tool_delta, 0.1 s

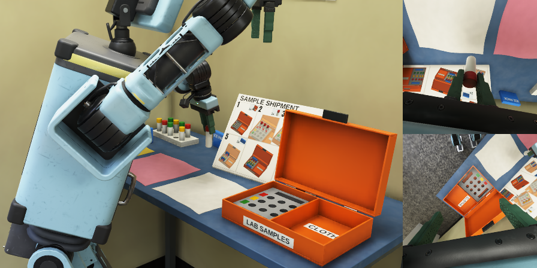R 156 102 1254, 0 100 0, -14 0 99, 110. L 36 449 1586, 21 97 15, -54 -1 84, 24. Base. Camera 636, 1 28 96, 100 -2 0

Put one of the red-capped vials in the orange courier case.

R500500500 L503448499504500515491 B500500500
